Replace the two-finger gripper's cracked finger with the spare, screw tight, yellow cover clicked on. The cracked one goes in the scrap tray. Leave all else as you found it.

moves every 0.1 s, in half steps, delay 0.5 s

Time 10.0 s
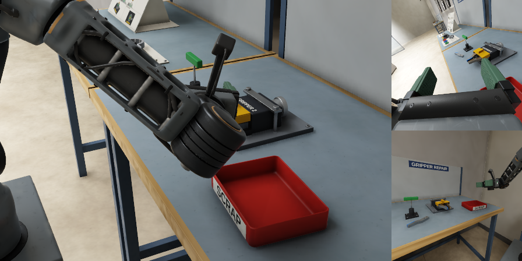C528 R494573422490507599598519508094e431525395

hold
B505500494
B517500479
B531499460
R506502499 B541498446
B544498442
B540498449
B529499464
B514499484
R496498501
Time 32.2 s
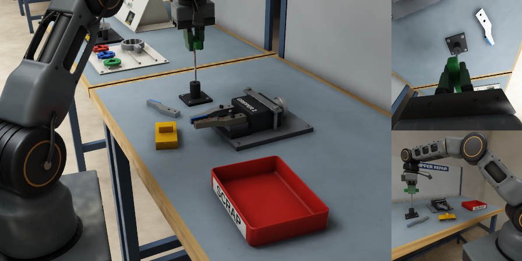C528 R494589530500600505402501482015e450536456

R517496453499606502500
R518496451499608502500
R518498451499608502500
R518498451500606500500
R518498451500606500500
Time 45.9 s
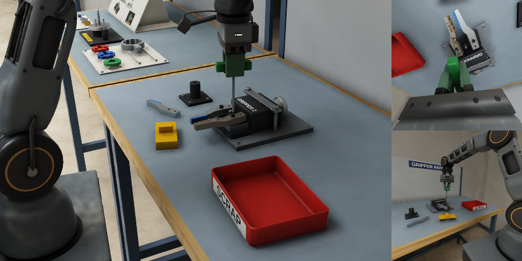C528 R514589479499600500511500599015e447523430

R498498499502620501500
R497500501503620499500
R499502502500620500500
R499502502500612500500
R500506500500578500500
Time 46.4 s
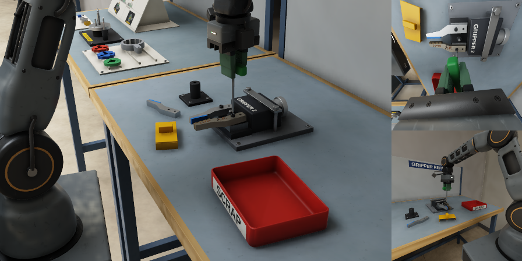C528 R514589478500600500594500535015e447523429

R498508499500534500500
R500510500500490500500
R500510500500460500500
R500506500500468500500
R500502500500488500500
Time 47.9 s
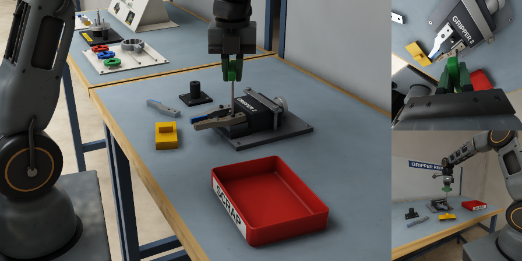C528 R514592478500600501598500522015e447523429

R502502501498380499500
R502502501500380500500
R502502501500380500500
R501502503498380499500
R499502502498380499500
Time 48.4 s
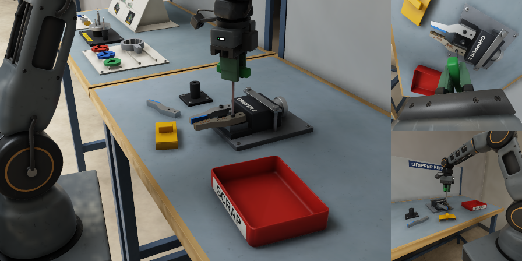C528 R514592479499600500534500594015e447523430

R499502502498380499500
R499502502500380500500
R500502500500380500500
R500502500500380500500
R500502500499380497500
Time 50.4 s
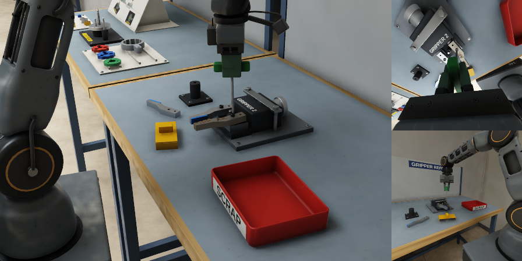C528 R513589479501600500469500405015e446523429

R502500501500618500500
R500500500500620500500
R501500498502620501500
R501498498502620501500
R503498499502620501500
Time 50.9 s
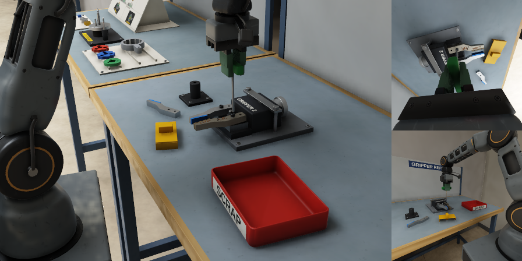C528 R514589479500600499401500485015e447523430

R501500498500620500500
R501500498500620500500
R501500498502618501500
R501500498502618501500
R499500497502620501500
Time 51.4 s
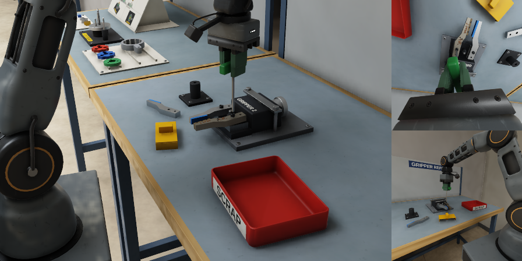C528 R514589479499600500443500582015e447523430

R498500499500620500500
R498500499500620500500
R498500499500620500500
R498498499502618501500
R498498499502618501500
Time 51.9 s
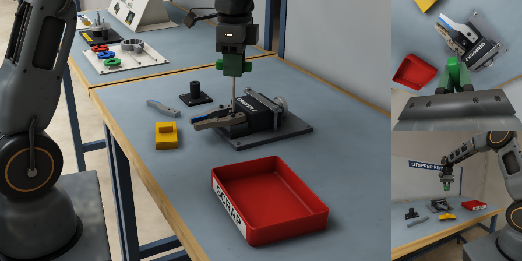C528 R514589479499600501558500581015e447523429

R498502499500618500500
R497504501500614500500
R499506502500578500500
R500506500500534500500
R500510500500488500500
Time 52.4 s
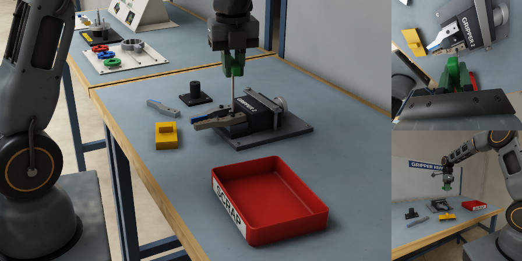C528 R514589478500600501600500495015e446523429

R500510500500460500500
R500506500500468500500
R500502500500488500500
hold
hold
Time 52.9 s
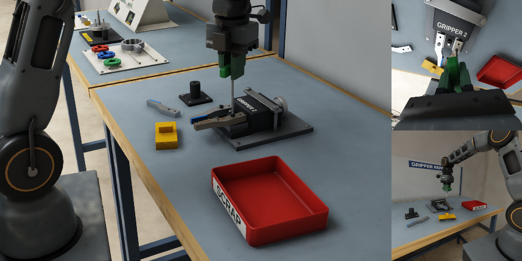C528 R513591478500600501583500445015e446523429

R503502499500452500500
R503502499500404500500
R503502499500386500500
R502502501498384499500
R502502501498384499500
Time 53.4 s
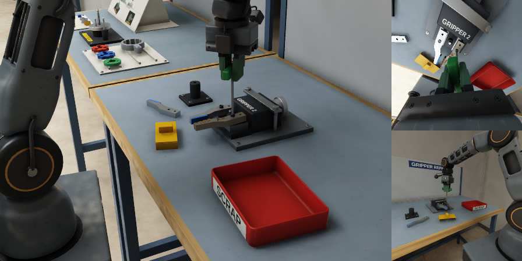C528 R513591478500600501591500457015e447523429

R502502501500384500500
R502502501500384500500
R502502501500384500500
R502502501498384499500
R502502501500384500500
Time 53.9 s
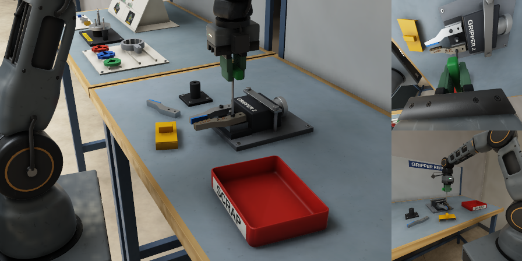C528 R514591479500600500585500552015e447523430

R501502503500384500500
R501502503498384499500
R499502502498384499500
R499502502500384500500
R500502500500384500500
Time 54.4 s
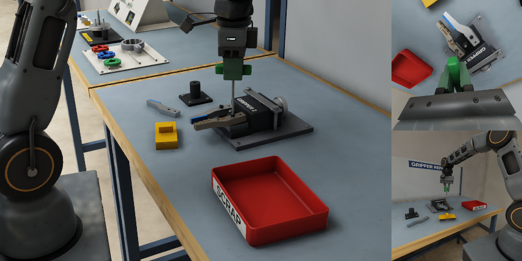C528 R514591479499600500494500600015e448523430

R499502502500384500500
R499502502500384500500
R499502502501388498500
R498502499501398498500
R500502500500416500500
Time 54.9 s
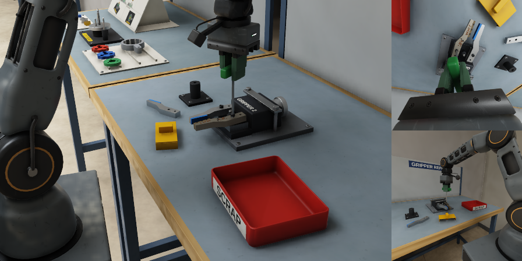C528 R514591479499600499409500542015e448523430

R500496500500450500500
R500488500500490500500
R500486500501546498500
R502490501500592500500
R502496501500612500500
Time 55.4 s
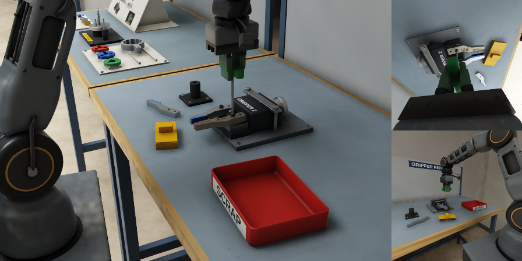C528 R514591479500600499414500449015e447523430

R502498501500614500500
R501500498502614501500
R503500499502616501500
R503500499500616500500
R501500498500616500500
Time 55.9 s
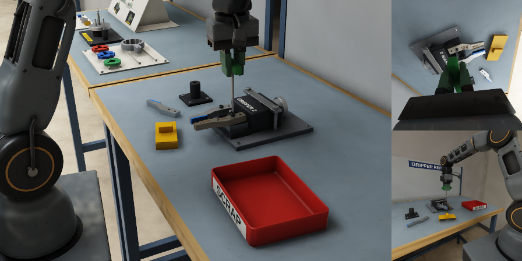C528 R514589479500600499400500495015e447523430

R501500498502616501500
R501500498502614501500
R501500498500614500500
R499500497500614500500
R499498497500616500500
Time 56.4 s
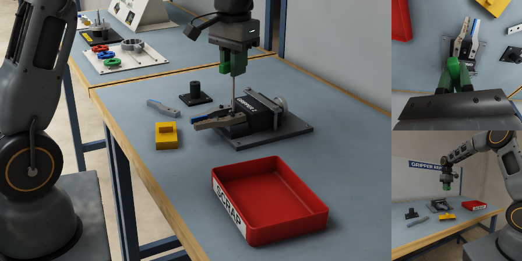C528 R514589479499600499458500591015e447523430

R498498499500616500500
R498500499501616498500
R498500499503616499500
R498500499502616501500
R498500499502616501500
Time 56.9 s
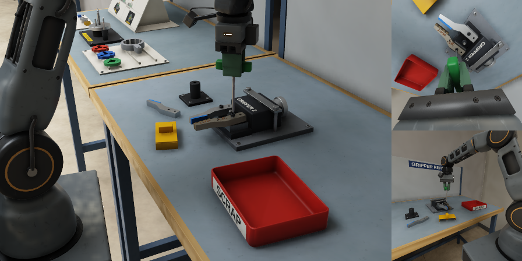C528 R514589478499600500550500586015e447523429

R497502501500614500500
R497502501500608500500
R500506500500574500500
R500508500500534500500
R500508500500490500500
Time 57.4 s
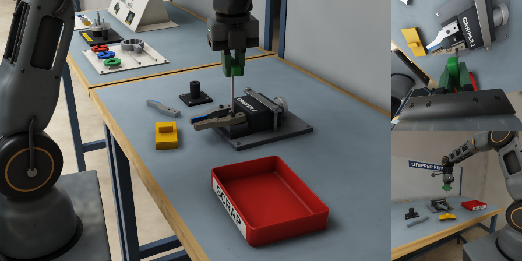C528 R514589478500600501600500496015e446523429

R500508500500460500500
R500506500500466500500
hold
hold
R503502499500452500500
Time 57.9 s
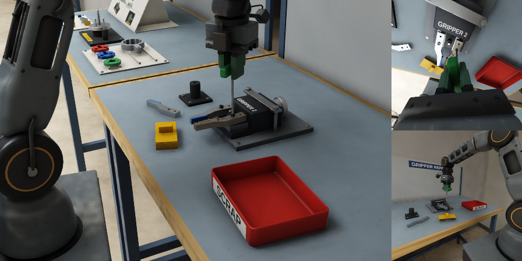C528 R513591479501600501585500448015e446523429

R503502499500404500500
R503502499500384500500
R502502501498382499500
R502502501498382499500
R502502501498382499500
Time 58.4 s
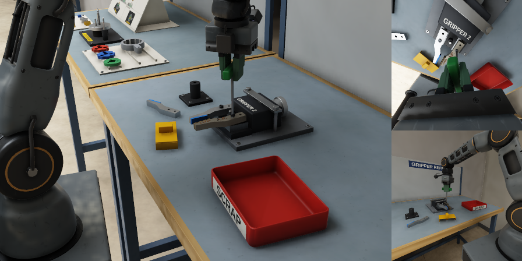C528 R514591478500600501599500484015e447523429

R502502501500382500500
R502502501500382500500
R502502501500382500500
R501502503498382499500
R501502503498382499500
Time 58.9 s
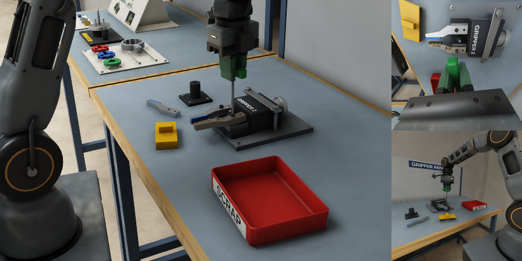C528 R514591479500600500568500573015e447523430

R501502503500382500500
R502502501500382500500
R499502502500382500500
R499502502498382499500
R499502502498382499500
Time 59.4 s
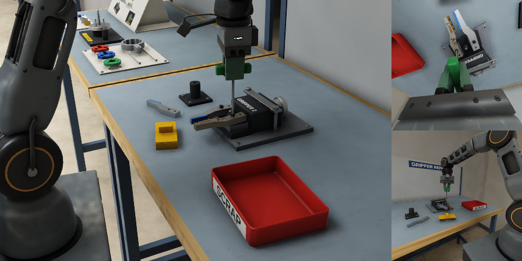C528 R514591479499600499456500590015e448523430

R499502502500384500500
R498502499500384500500
R498502499501382498500
R498502499500382500500
R500502500500382500500
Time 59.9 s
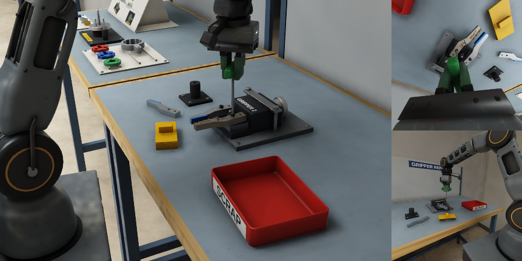C528 R514591479499600499401500513015e448523430

R500502500500382500500
R498502499500382500500
R500502500500386500500
R501502498500398500500
R501502498500414500500
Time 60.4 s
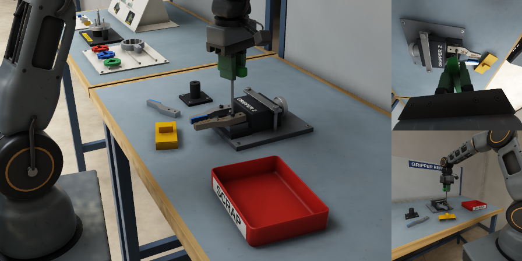C528 R513591479500600499442500418015e447523430

R500502500500448500500
R500502500
hold
hold
R500502500500508500500
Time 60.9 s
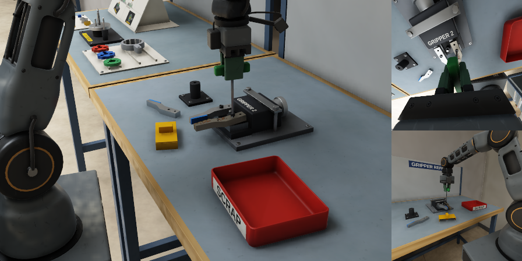C528 R513591479501600500536500407015e447523429

R500500500500514500500
R500496500500512500500
R498490504
R494480521500506500500
R484474543500510500500
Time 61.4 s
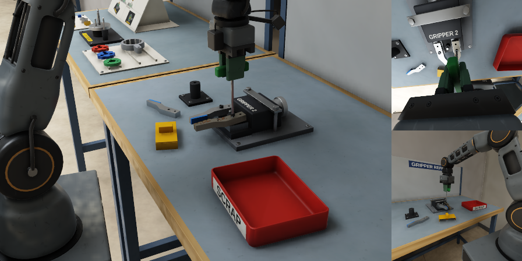C528 R513591479501600500541500409015e447523429

R473482571500514500500
R465492592500518500500
R461502605500522500500
R459506611502522501500
R459506611502522501500
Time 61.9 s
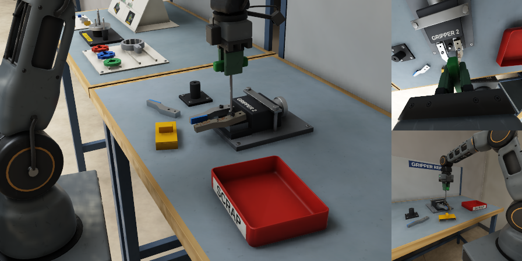C528 R512587483501600500534500406015e446523431

R459508611502524501500
R459510606502522501500
R463512597503520499500
R472514575501516498500
R481516551500510500500
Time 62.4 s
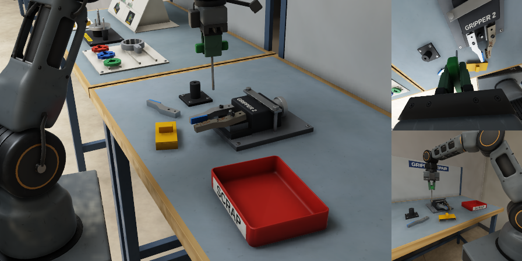C528 R501587511501600499516499401015e449529445

R492512525
hold
hold
hold
hold
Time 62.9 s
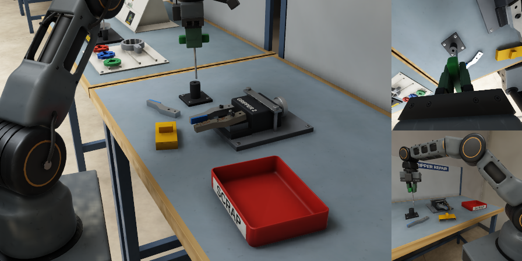C528 R492591534501600499499499400015e450540460

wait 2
R500502500
R498506499
R498510499
R500510500
R502512501
R501514498
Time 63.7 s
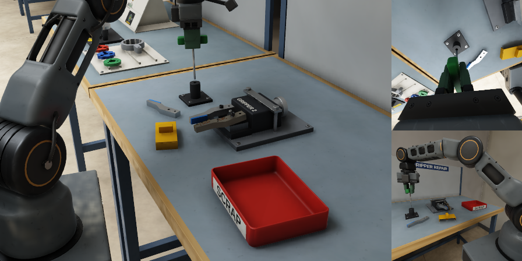C528 R492592535501600500499500400015e450541461

R501526498
R500536500
R500542500
R500540500
R500524500
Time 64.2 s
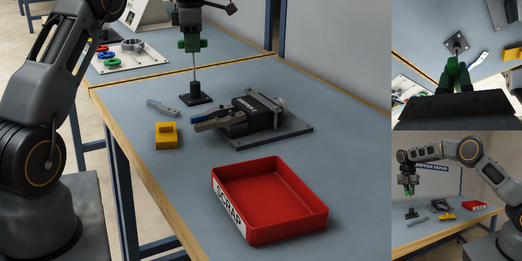C528 R492595534501600500499500400015e450541461

R500508500
hold
hold
R500500500500502500522
hold
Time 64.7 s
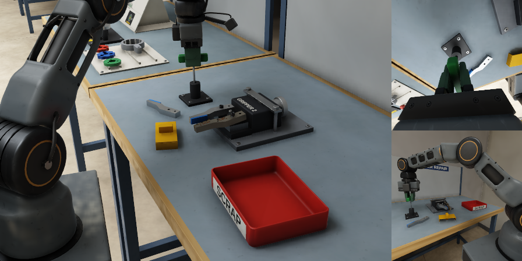C528 R492604534501600500499500400015e451542461

hold
hold
hold
hold
hold
hold
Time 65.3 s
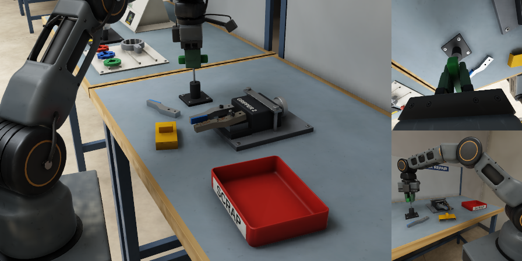C528 R492604534501600500498500400015e451541461

hold
hold
R500476500
R502454496500498500500
R505446483500496494500
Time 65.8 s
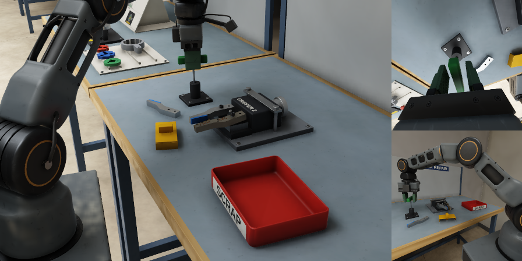C528 R492604534501600500498500400037e451541461

R512452464501492487497
R519472437501488477500
R528496414500482468500
R534514401502478462500
R537524394506478459495
R536528391506478459500
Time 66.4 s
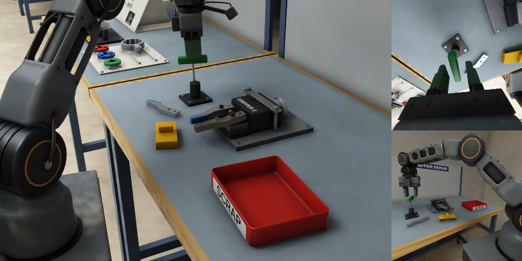C528 R494593529508600501503500400037e449537457

R535528393506478459500
R535528398508478460500
R532528401511480463497
R524526419509482471500
R520524439507486477500
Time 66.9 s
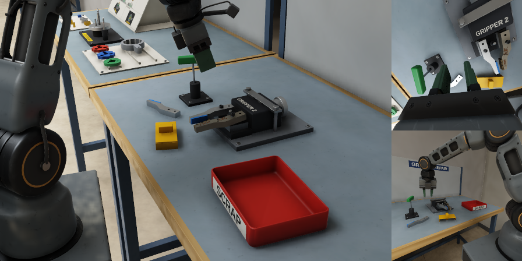C528 R503598502542590510523501403031e438522434

R516520457505490483500
R509516473502494490500
R503510488502498494500
R502506496
hold
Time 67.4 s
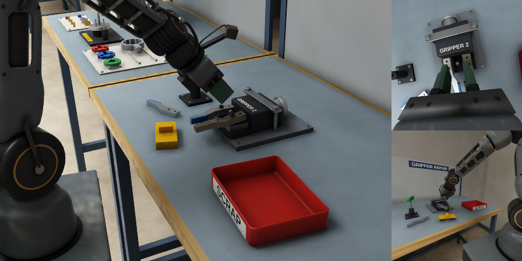C528 R510605480562574526539500408028e431518420

hold
hold
hold
hold
R507514503
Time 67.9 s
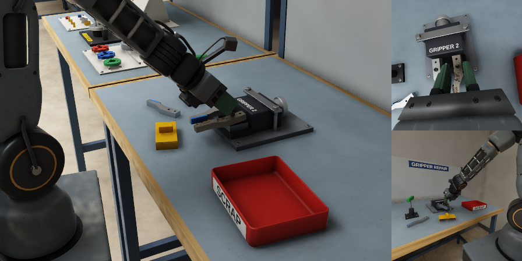C528 R511607477563572529541500409028e431517419

R515528506
R515532506
R509526504
R504516502
R502510501
hold
R500502500
hold
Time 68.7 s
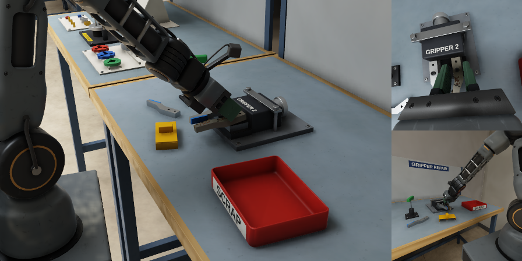C528 R513613478563572528541500409028e436519423

R500500500500498500472
hold
hold
hold
hold
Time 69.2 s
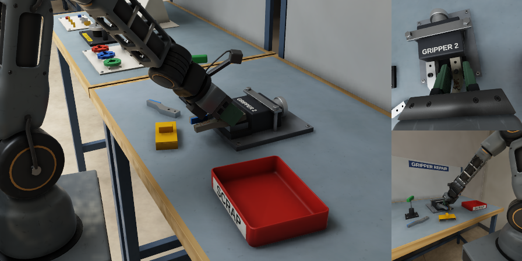C528 R514615479563572528540500409028e437519424

hold
hold
hold
R500494500
R500490500
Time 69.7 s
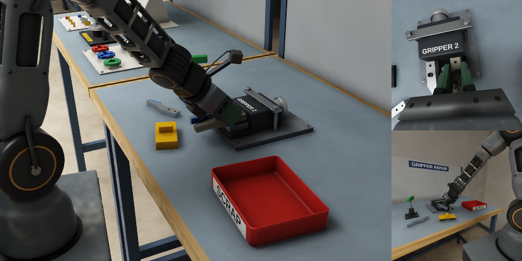C528 R514614479563572529541500409019e437519424

R500486500
R500486500
R500490500
hold
hold
hold
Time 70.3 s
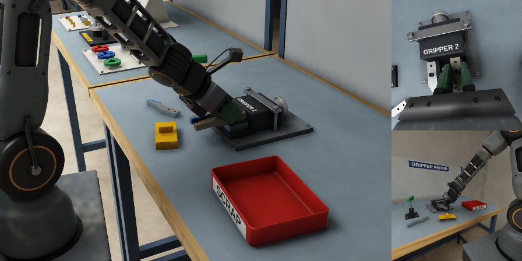C528 R514613479563572529541500409019e436519423

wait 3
R499484497
R499466497500502500500
R501448492499504502500
R503438486497508501500
R508434469499514502500
R511442451499522502500
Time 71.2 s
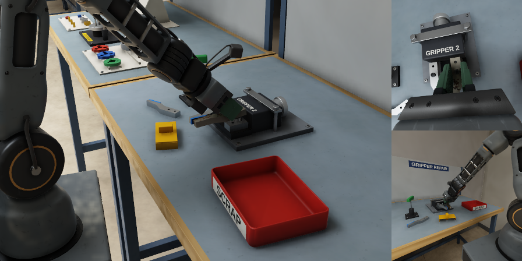C528 R514611479563572529541500409019e434518422

R519464426498534504500
R523488406498546506500
R528512395500552506500
R528528388500554504500
R527538386500556504500
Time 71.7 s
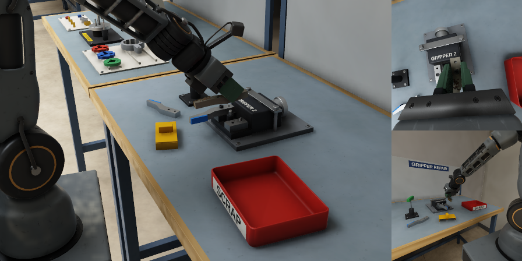C528 R516595472565573521531500405019e426517415

R527538386500556504500
R526538389500554504500
R525538391500552504500
R522536399500550504500
R520534409501546503500
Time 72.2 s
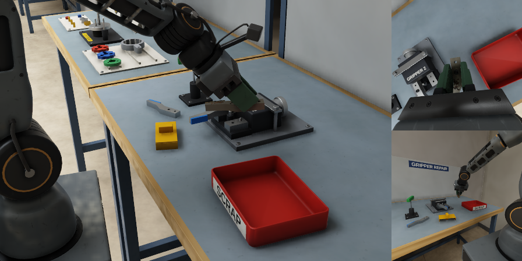C528 R523598444564576491485501401019e426517414

R516530429501536503500
R511524451501524503500
R505514476500512500500
R501504492
hold
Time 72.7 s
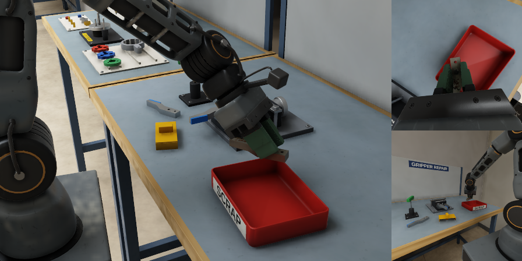C528 R528607419552579466445500416019e438518416

hold
hold
R506522502
R509544504
R507552503
